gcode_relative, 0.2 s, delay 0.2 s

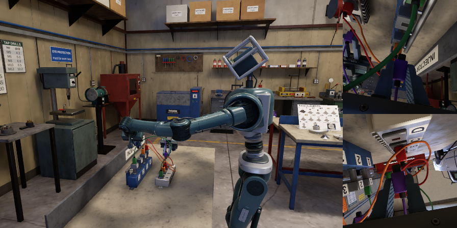R 488 79 117, -13 92 -38, -99 -15 -1, 19. L 609 223 213, 9 -68 -73, 99 15 -1, 19. Base. Camera 20 1297 628, 33 -92 -20, -94 -34 0

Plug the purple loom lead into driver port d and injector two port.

T1 G91 G1 X0.1 Y0.3 Z-0.5 A0.0 B0.0 C0.0 S0.0
T2 G91 G1 X0.2 Y0.3 Z-0.6 A0.0 B0.0 C0.0 S0.0
